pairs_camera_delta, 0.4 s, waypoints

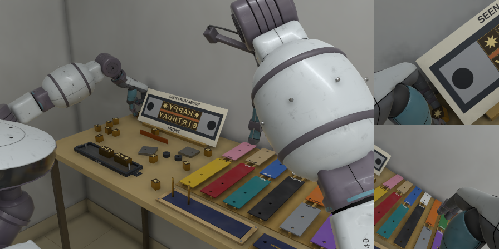R 173 1 725, -1 92 38, 64 -29 71, 119, tips 21 -14 152, 30 130 154, 6 130 155. L -206 -58 1537, 2 91 41, -72 29 -63, 9, tips 21 -37 153, 23 -78 155, 9 -54 93. Base. Camera 562, 1 -92 -38

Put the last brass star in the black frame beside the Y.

L: position x=+0 y=+0 z=+0 grip=-9 thumb thumb_x=+1 thumb_y=-11 thumb_z=-3 index index_x=+2 index_y=+9 index_z=-4 middle middle_x=+0 middle_y=+1 middle_z=-4 | base forward=+0 left=+0 turn_left=+0.0
